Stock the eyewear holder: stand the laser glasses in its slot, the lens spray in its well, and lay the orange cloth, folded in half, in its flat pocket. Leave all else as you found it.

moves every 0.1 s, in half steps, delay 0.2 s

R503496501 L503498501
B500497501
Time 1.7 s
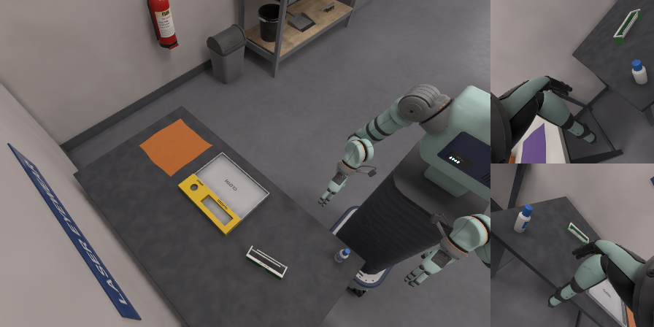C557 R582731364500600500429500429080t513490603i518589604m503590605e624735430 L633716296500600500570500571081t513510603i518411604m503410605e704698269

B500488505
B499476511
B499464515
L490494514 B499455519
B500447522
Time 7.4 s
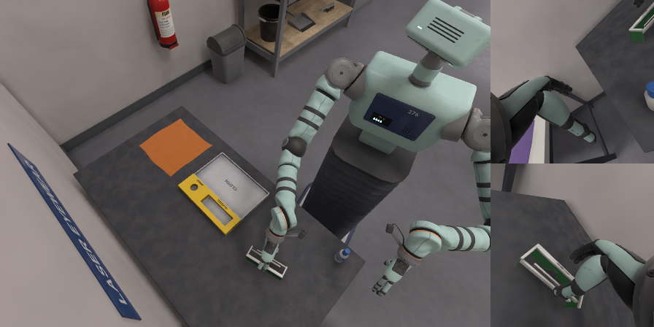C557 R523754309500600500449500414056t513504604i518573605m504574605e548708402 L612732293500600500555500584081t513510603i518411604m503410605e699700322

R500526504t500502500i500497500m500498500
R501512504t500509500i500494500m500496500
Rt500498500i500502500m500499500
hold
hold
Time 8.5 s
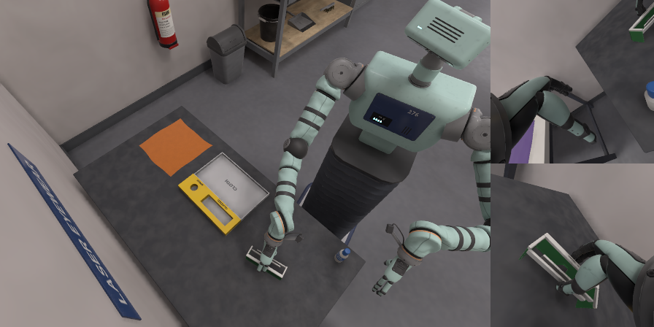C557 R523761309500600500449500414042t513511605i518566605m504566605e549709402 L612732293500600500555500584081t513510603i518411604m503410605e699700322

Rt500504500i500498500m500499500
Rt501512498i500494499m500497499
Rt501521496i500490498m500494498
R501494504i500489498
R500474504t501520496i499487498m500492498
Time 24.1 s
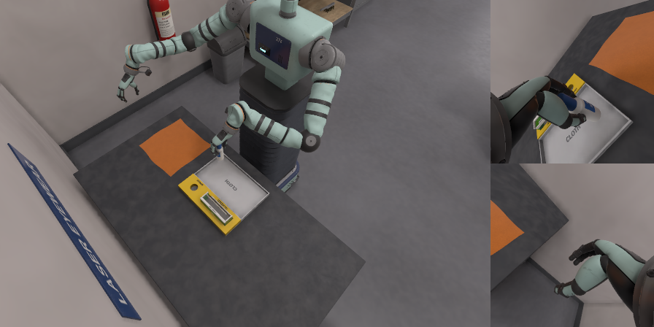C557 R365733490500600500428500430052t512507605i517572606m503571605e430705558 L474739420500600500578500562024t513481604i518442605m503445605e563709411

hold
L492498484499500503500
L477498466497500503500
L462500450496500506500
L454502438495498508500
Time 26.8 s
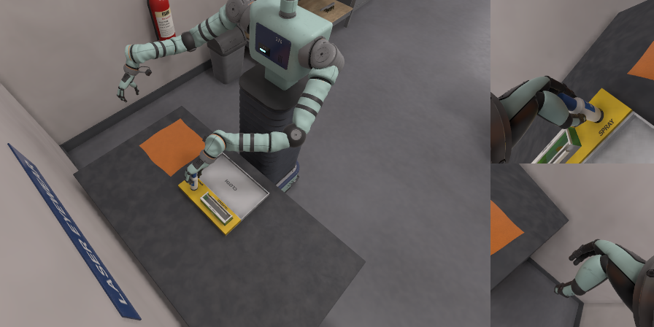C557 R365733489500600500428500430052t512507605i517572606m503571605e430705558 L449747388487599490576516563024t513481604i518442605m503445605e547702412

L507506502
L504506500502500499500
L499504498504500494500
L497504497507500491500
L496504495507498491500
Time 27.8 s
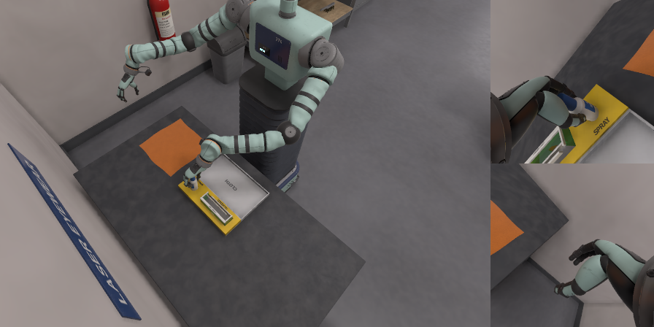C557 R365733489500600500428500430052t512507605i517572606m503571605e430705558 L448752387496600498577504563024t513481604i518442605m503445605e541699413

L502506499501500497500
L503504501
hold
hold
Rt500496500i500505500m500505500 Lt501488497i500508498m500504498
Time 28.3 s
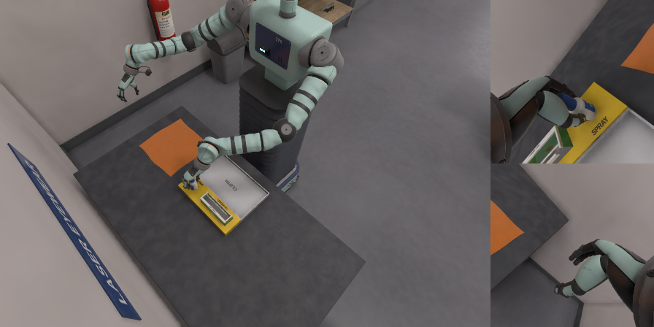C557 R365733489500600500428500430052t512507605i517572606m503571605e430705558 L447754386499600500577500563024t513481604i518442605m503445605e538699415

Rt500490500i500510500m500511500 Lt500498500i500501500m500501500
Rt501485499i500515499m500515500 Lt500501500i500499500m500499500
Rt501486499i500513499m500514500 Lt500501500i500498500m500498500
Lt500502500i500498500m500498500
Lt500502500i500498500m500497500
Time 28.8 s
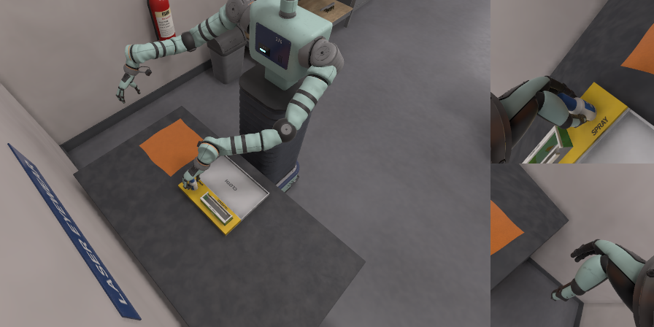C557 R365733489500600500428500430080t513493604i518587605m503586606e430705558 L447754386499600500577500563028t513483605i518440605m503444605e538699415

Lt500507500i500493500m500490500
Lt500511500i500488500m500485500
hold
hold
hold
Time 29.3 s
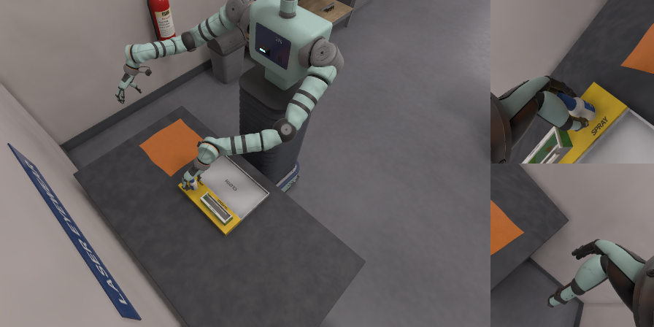C557 R365733489500600500428500430080t513490603i518587605m503590606e430705558 L447754387499600500577500563050t512492605i518430606m503430605e538699415

hold
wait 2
R509498497 L504486500
R526502484 L504464500
R545506471 L503440503
R561510458 L501420508
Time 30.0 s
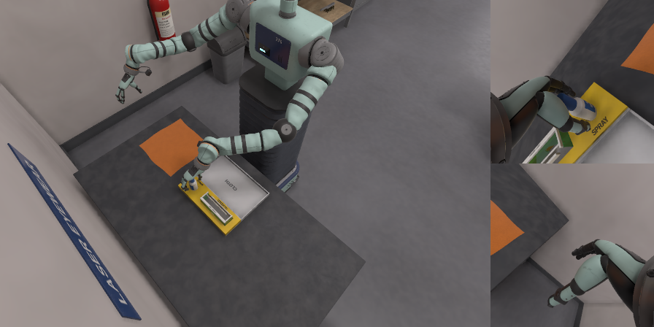C557 R366733489500600500428500430080t513489603i518587605m503590606e431706558 L447752387499600500577500563054t512494605i518428605m503428605e539698414

R573514449498498501500 L496426525500498500500e498474488
R577516448 L486462561500496500500
R575514449 L478494591500494500500
R573516449500498500500 L476506601500492500500
R568514453 L476508601498492501500
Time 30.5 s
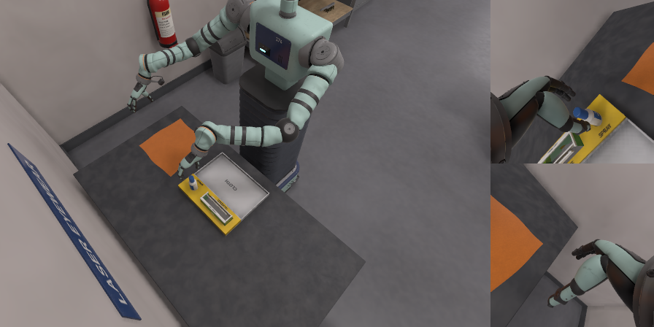C557 R384738476499600500429499430080t513489603i517588605m503590606e437713554 L445738396499600500576501565054t512494605i518428605m503428605e537696414

R556510462 L476510601498494501500
R540506475498500501500 L478508596500494500500
R521502488 L482506579500494500500
L489504555500496500500
L495500527
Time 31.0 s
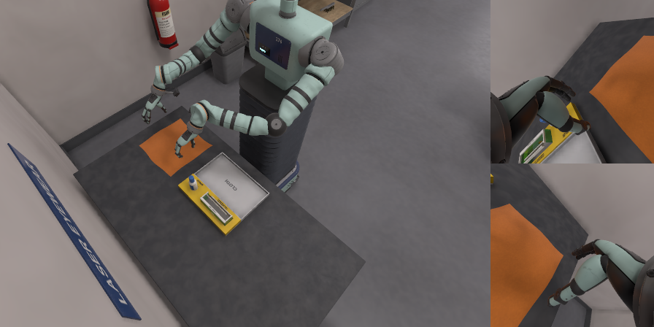C557 R399742466499600499429499429080t513489603i518588605m503590606e441718549 L437741423499600499571502570054t512494605i518428605m503428605e528701426

hold
L504498499
hold
hold
hold
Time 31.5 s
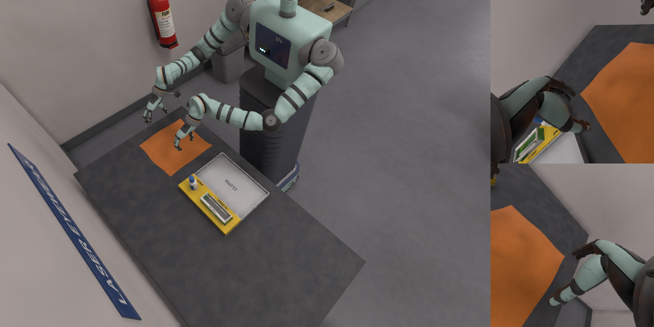C557 R399742465499600499429499429080t513489603i518588605m503590606e441717549 L436742429499600499570502571054t512494605i518428605m503428605e526702428

hold
hold
Lt500501500i499498500m500503499
Lt500506500i498493500m501515493
Lt500512500i496487500m501532476
Lt501514499i496486499m502531463
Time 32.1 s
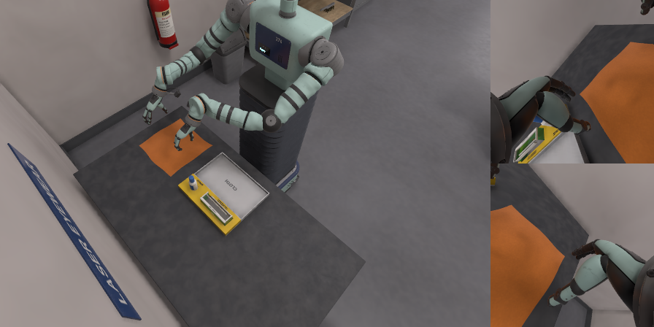C557 R399742465499600499429499429080t513489603i518588605m503590606e441717549 L436742429499600499570502571054t512496605i517425605m503432603e526702428

Lt501511498i497491498
Lm501506480
Lt500502499
Lm500500496
Lm500500498
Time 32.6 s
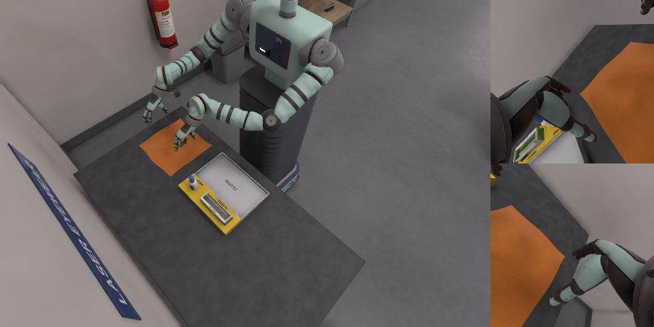C557 R399742465499600499429499429080t513489603i518588605m503590606e441717549 L436742429499600499570502571060t513510603i513411604m505463564e526702428

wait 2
Rm500494500
Ri498502499m500474496
Ri496502499m501454479
Rm502456465
Ri497501499m502473463
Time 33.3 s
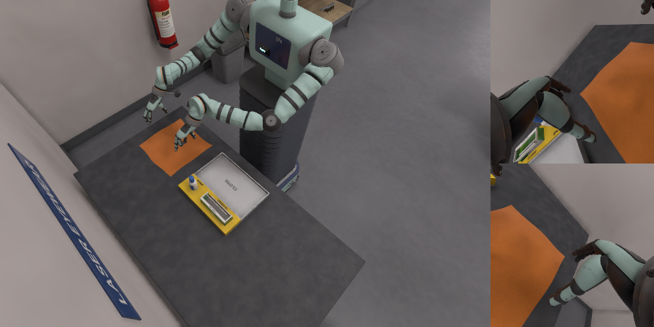C557 R399742465499600499429499429073t513489603i516588605m503563601e441717549 L436742429499600499570502571060t513510603i513411604m505463562e526702428

Rm501491476
hold
Rm500500496
hold
hold
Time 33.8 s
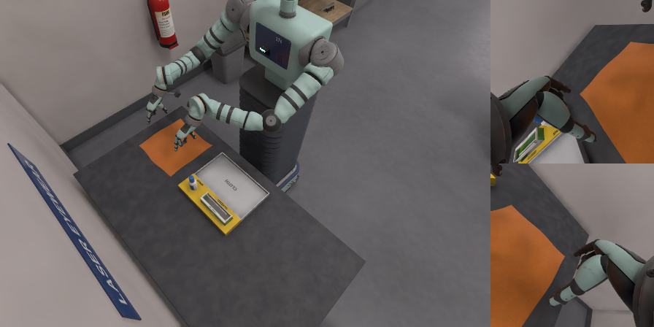C557 R399742465499600499429499429061t513489603i513589604m505537563e441717549 L436742429499600499570502571060t513510603i513411604m505463562e526702428

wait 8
R500520500t499506502i500494502 L502522499t500494502i500506502e498498501
R499548498500498500500t499511503i500488503m500500499 L500550500t500488503i500511503m500500499
R497570499t500506501i500495501m500499500 L497568499t500494501i500505501m500501500
R496582500t500508502i500492502m500500499 L497580499t500491502i500507502m500500499
R497578499t500516501i500484501m500500497 L499576498t500482501i500517502m500500498
R500564500501500502500t501524500i501476500m500500497 L500564500t500502499i500499499m500500501
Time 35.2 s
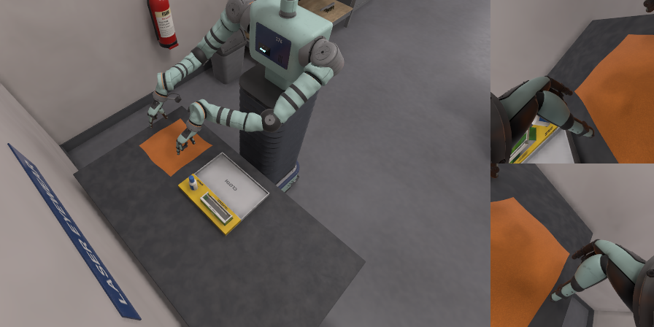C557 R398754465500600499430499429048t513498605i513580606m505537562e444720550 L435754428499600499570501571048t513502605i513419606m505464562e525704432

R502544499t501522500i501479499m500500497 L503544501t500497500i500503500m501500500
R504526500t500486498i500516498m500500503 L504526499t500491500i500509500m500500498
R503510501m500500502 Lt500507499i500493499m500500501
L504500500
Rt500487498m500500501 L504500499500498500500t500513498m500500502
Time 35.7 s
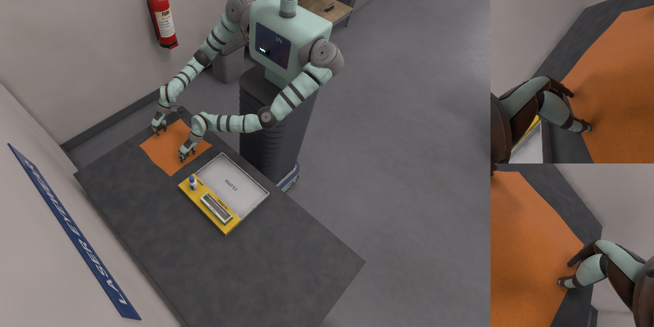C557 R397768465499600500430499429027t513512607i513568607m505537560e446722549 L434768428499600499571501571033t513493606i513430608m506463560e524706437

L502498499t500510498
Rt500498499 Lt500508498i500499499
Rt500499500i500503500 Lt500503499i500499500
R504498500
R504502500 Lt500499501i500498500
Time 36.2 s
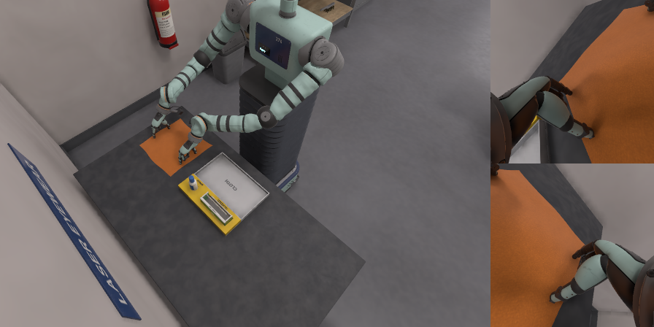C557 R397769465499600500430499429052t513495604i513582605m505537562e446722549 L434769428499600499570501571053t513506604i513418606m505464562e524706437

R503504501 Lt500500501i500498500
R502504499
L503498501
R503504501 L503502501
L502504499
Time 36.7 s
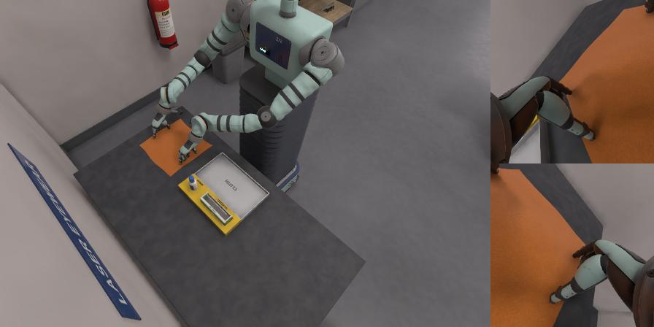C557 R397769465499600500430499429054t512494604i513584605m505537562e446722548 L435769428499600499570501571054t513507604i513417606m505464562e524706437

L502504499
hold
Li500497499
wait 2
R503502501t500505500i500495500 Lt500495500i500502499
Li500502500
Ri500495500 Lt500494500
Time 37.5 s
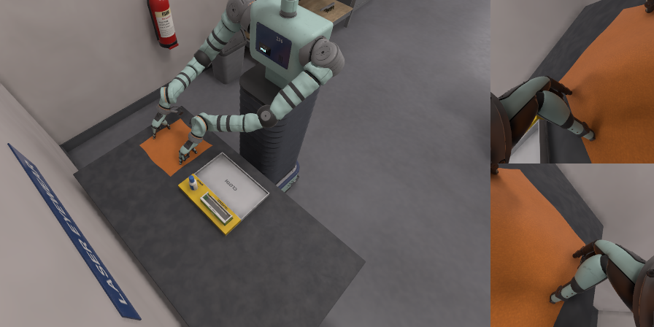C557 R397769465499600500430499429054t512494605i513585605m505537562e446722548 L435769428499600499570501571054t513507604i513417606m505464562e523705437

Rt500507500i500494500 Lt500494500
Ri500493501 Lt500493500i500501499
Rt500506501 Lt500493501
Rt500502501i500493501 Lt500492500i500497499
Lt500493501i500501500
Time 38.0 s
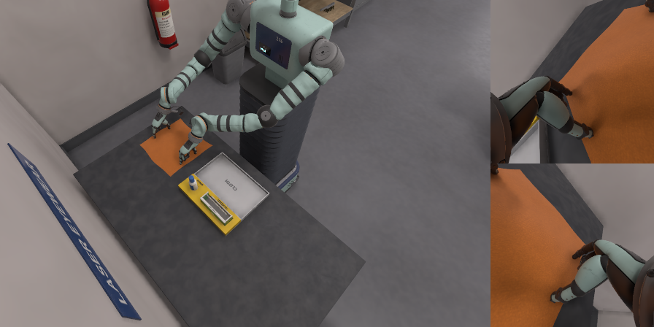C557 R397769465499600500430499429049t512497604i513579605m505537562e446722548 L435769428499600499570502571049t512502604i513418606m505464562e523706437

Ri500495500 Lt501487501i500507501m500500498
Lt501481500i500514502m500500497
Rt500501500i500495500 Lt501480500i500515502
Ri500495500 Li501511501m500500497
Ri500494500 Lt501486499i501509499m500500497
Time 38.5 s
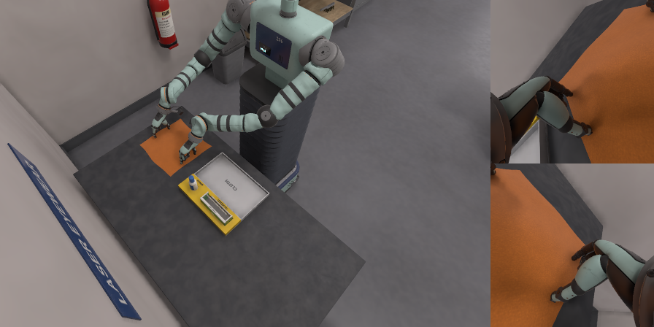C557 R397769465499600500430499429048t512496604i512576605m505537562e446722548 L435769428499600499570502571038t512495605i512425607m505464560e523705437

Lt501488499i501509499
Ri500494500 Li501509498m500500497
Ri501494500 Lt501491498i501512498
Ri501494500 Lt501489498i501512498m500500497
Ri501493500 Lt501482496i501518496
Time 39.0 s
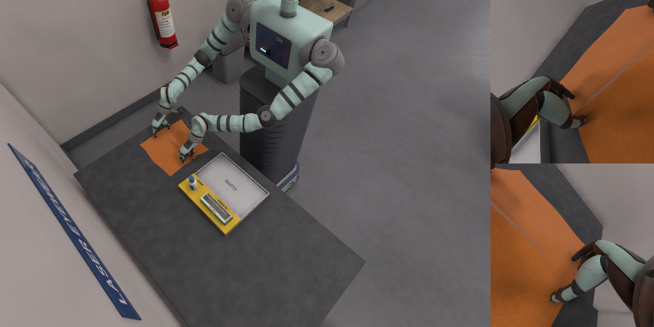C557 R397769465499600499430499429047t512495604i512574605m505537562e446722548 L434769428499600499570502571022t513483604i513432607m505464556e523705437

Lm500499498
Lt500490497i501517496
Rt500506501i500495500 Lt500493499i502513497m500499499
Rt501513502i501489500m500500498
Rt501519502i501483499m500500497 Lt500496500i501507499
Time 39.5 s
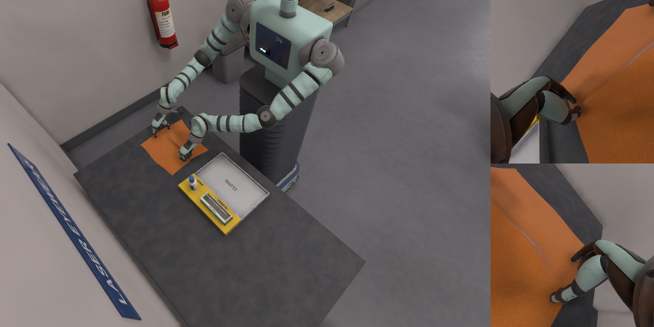C557 R397769465499600499430499429047t512495604i513572605m505537562e446722548 L434769428499600498570502571000t514464600i513447603m505463553e524706437

Rt501521501i502482498 Lt500496499i500507498
Rt501520500i501485498m500500497 Lt500495499
Rt501521499i501491498m500500497 Li501507498
Rt501520499i500494499 L500500500t500495498
Rt501497499i499505502m500500505 Lt500494498
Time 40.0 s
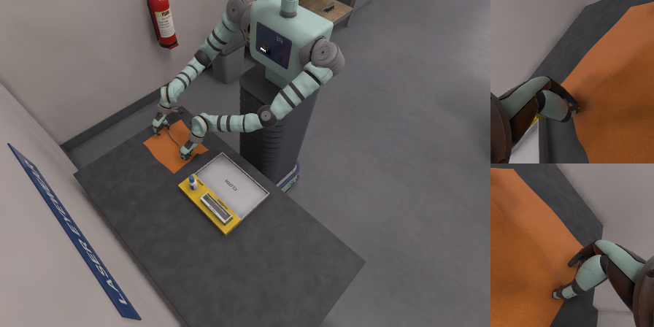C557 R398769466499600500430500429030t512502605i514553603m505537558e446722548 L435769428499600499570502571000t514461601i514452603m506462553e523706438

Rt501495500i499504503 Lt501494498i501508498
Ri499502502
Lt501493497
Ri500498501 Lt501492497i501508497
R503498501500500500500i500498501 L503498501
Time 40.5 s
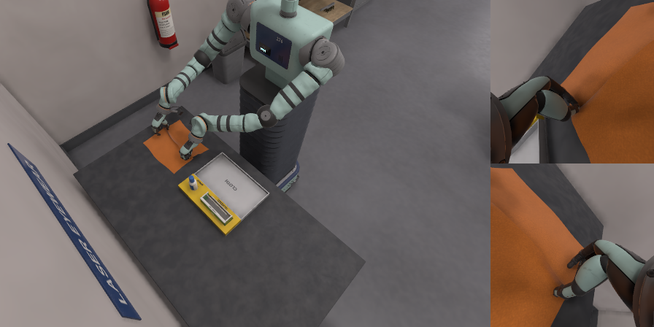C557 R397769465499600500430499429029t512503605i513552605m505537562e446722548 L435769428499600499570502571000t513461602i514453603m506462553e523706437

Ri500497501
Ri500494500 Lt501491497
Ri501493500
R501500502t500499500i501492499
Ri502490498 Lt501491496i502509497
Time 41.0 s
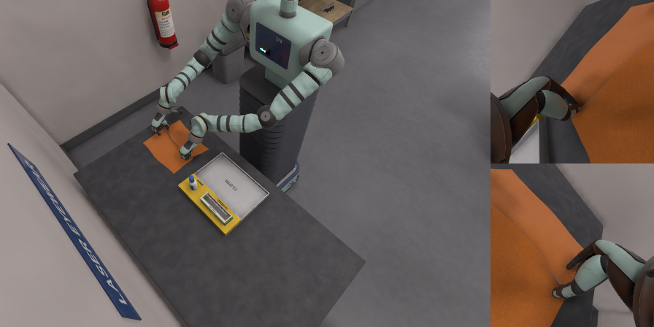C557 R397769465499600500430499429030t513501605i513550606m505537563e446722548 L435769428499600499570501572000t513461602i514453603m506462553e524706437

Ri501490497
Ri501495499
Rt500507500i501492497m500500499 Lt501491496i501510496
Rt500514500i502489495m500500497
Rt501517500i503486494
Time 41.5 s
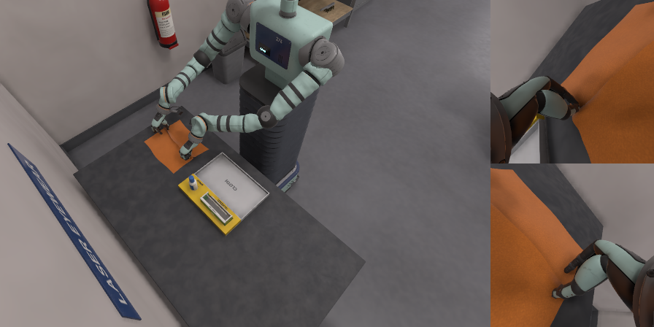C557 R397769465499600500430500429025t513501605i514541605m505537563e446722548 L435769428499600499570501572000t513460602i515453604m506462553e524706437

Rt500501500i499504502m500500501 L502498499t499504503i499498502m500501510
R502498499t500504499i498508503 Lt499502503i500499502
Rt500511499i499502501m500500501 Li500500502
Rt500507499i500503501m500500501 Lt500497500i501504500
Rt500511500i500502501 L502498499i501505500
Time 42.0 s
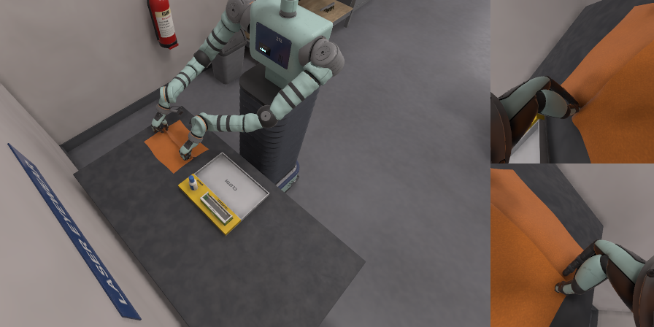C557 R397769465500600500430500429015t513509605i515537603m505537562e446722548 L434769428499600499570502571000t513462604i513452605m506464561e523705437

Rt500510500 Li501506499
Rt500509500 Li501507498
Rt500505500i499500500 Li501508498
Rt501510498i501494497m500500499 Lt500491497i501509497m500500499
Rt501516496i502488494m500500497 L503498501t501485495i502515495m500500497
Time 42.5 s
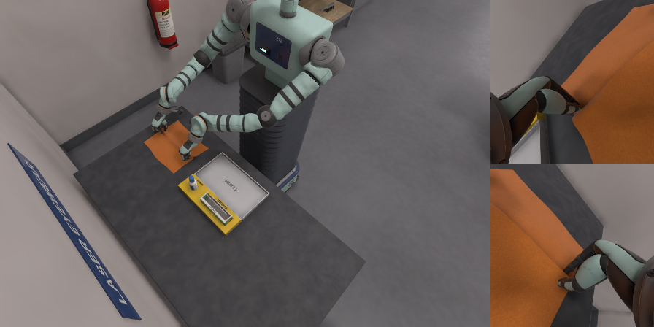C557 R397769465500600500430500429006t512519605i515538604m505537563e446722548 L434769428499600499570501572000t513463605i514454606m505463562e523705437

Rt502520495i503486493 Lt502480492i503520492
Rm500500497 Lm500500497
Rm500500497 Lt503480492m500500497
Rt501517495
Rm500500497 Lm500500497
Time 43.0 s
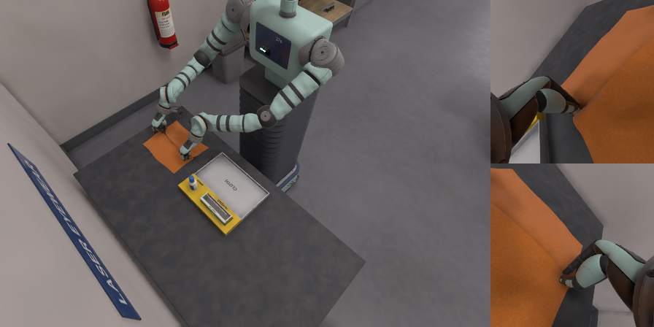C557 R397769465500600500430500429000t513523605i516534602m505537559e446722548 L434769428499600499570501571000t511462605i515456606m505463560e523705437

hold
Rm500500497 Lm500500497
hold
Rm500500498
R502496499m500501498 L502496499m500500498
R502492499 L502492499m500500498
R502490499 L504490500i502518492m500500498
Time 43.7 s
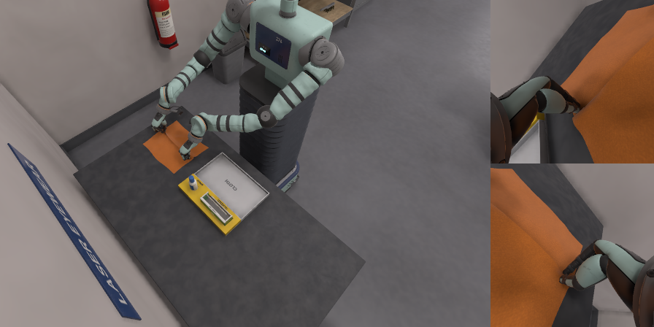C557 R397769465500600500430500429000t513523604i516534602m505537554e446722548 L434769428499600499570501571000t510462605i515457606m505462556e523705437

R503490501 L504492500m500500498
R504490500 L504492500
R504490500 L503488501
R502488499 L503488501t503501500i499501500m500502502
R502488499 L502488499m500502504
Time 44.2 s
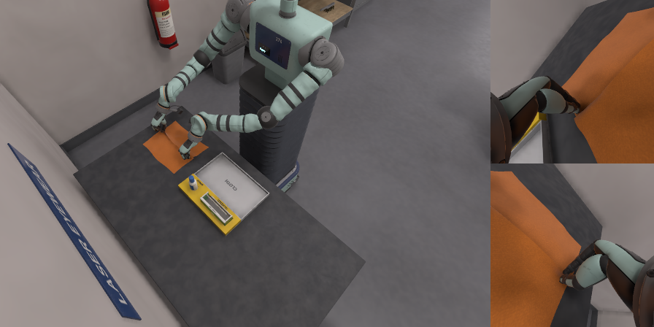C557 R397767465499600500430499429000t513524604i516534602m505538553e446722549 L434767428499600499570501571000t510462605i515457606m505461554e524705436

R503488501 L504488499m500502506
R503486501 L504486500t502497499i501504499
R504484499 L503484501t502496498i501505498
R504482499 L503482501
R504478500 L503480501i500504499
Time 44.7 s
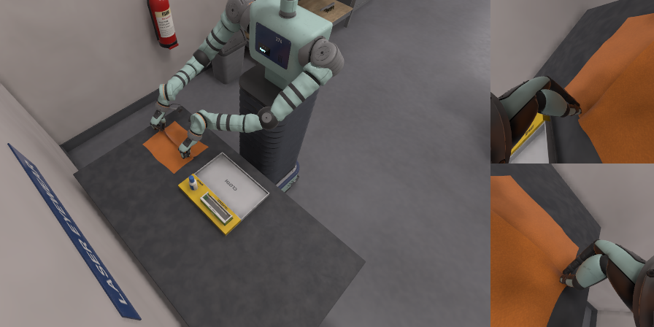C557 R397764465499600500430500429000t513524604i516534602m505538553e445721549 L434764428499600499570501571000t512464605i514456606m505464560e524705435

R503478501 L503480501t501495498i501505498m500500499
R502484499 L503484501m500500498
Li501505498
L504496499m500500498
L504498499
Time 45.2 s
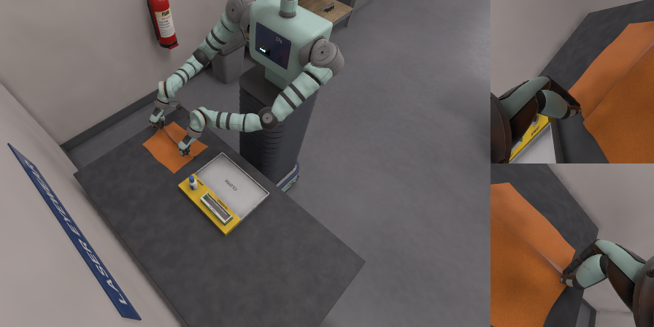C557 R397761465499600500430499429000t512524604i516534602m505538553e445721549 L434760428499600499570501571000t512465604i515456605m505464558e525705434

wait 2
Lt501496498i501504499
Lt501504500i500496501m500500501
Lt501520501i499481502m500500503
Lt500529500i498472500m500500504
Lt500526499i498475499m500500504
Lt500515499
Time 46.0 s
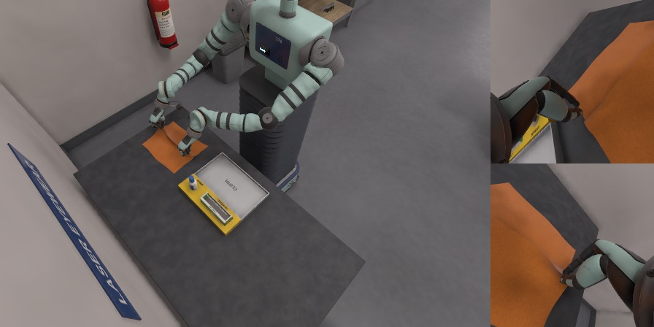C557 R397761465499600500430500429000t512524604i516534602m505538553e445721549 L434760428499600499570501571014t512479605i514441607m505464560e525705434

Li500495499
hold
hold
Lt501499500i500501500
Rt502516495
Lt500499500
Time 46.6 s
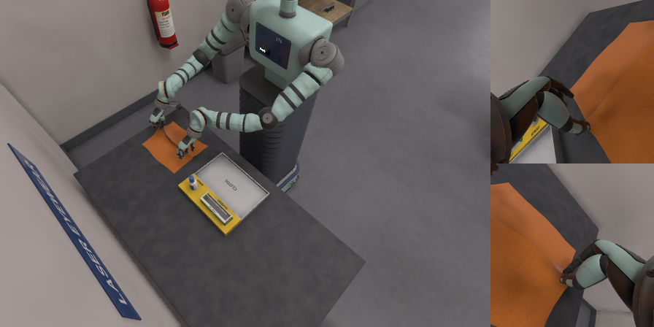C557 R397761465499600500430500429000t512524604i516534602m505538553e445721549 L434760428499600499570501571036t512494604i513427606m505464563e525705434

hold
hold
hold
hold
hold
L500508504
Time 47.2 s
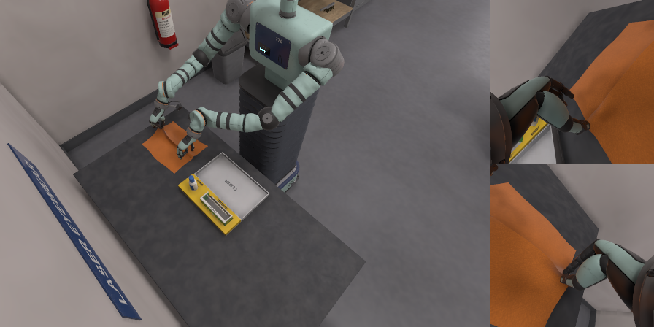C557 R397761465499600500430500429000t512524604i516534602m505538553e445721549 L434760428499600499570501571035t513493604i513428606m505464563e525705434

L498520507
L498524505
L499524503
L503518501
L504512500
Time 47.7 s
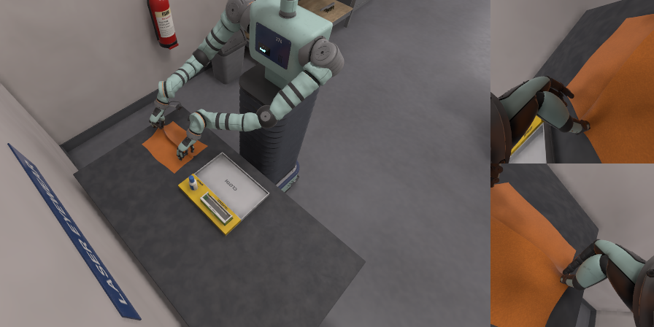C557 R397761465499600500430500429000t512524604i516534602m505538553e445721549 L433766429499600499570501571035t513493604i513428606m505464563e523705438

hold
hold
hold
L503498501t500503500i499497500
L503502501
L504502499i500498500
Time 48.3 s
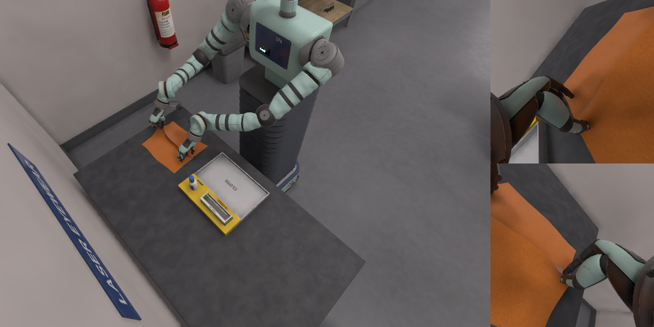C557 R397761465499600500430500429000t512524604i515534602m505538553e445721549 L433768429499600499570501571035t513494604i513428606m505464563e522705439

L504502500
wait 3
L504504500t500503501
hold
L504502500
Lt501504500
